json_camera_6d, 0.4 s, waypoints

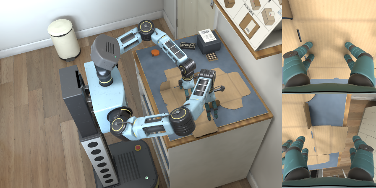R 343 74 1576, 15 71 69, 26 65 -72, 112, tips 19 -66 131, 19 66 131, -19 66 131, -19 -66 131. L 264 -7 1750, 10 61 79, 27 74 -61, 78, tips 19 46 131, 19 -48 131, -19 -48 131, -19 51 131. Base. Camera 1422, -10 -61 -78
{"right": {"position": [0.343, 0.074, 1.576], "rotation": [0.954, -0.285, 0.088, 0.260, 0.647, -0.717], "gripper": 0.112, "thumb": [0.019, -0.066, 0.131], "index": [0.019, 0.066, 0.131], "middle": [-0.019, 0.066, 0.131], "ring": [-0.019, -0.066, 0.131]}, "left": {"position": [0.264, -0.007, 1.750], "rotation": [0.956, -0.278, 0.090, 0.274, 0.742, -0.612], "gripper": 0.078, "thumb": [0.019, 0.046, 0.131], "index": [0.019, -0.048, 0.131], "middle": [-0.019, -0.048, 0.131], "ring": [-0.019, 0.051, 0.131]}, "base": [0.000, 0.000, 0.000]}

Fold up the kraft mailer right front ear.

{"right": {"position": [0.271, 0.152, 1.541], "rotation": [0.957, -0.272, 0.100, 0.260, 0.655, -0.709], "gripper": 0.112, "thumb": [0.019, -0.066, 0.131], "index": [0.019, 0.066, 0.132], "middle": [-0.019, 0.066, 0.131], "ring": [-0.019, -0.066, 0.131]}, "left": {"position": [0.264, -0.002, 1.758], "rotation": [0.958, -0.271, 0.097, 0.272, 0.741, -0.614], "gripper": 0.081, "thumb": [0.019, 0.049, 0.131], "index": [0.019, -0.047, 0.131], "middle": [-0.019, -0.049, 0.132], "ring": [-0.019, 0.046, 0.131]}, "base": [0.000, 0.000, 0.000]}
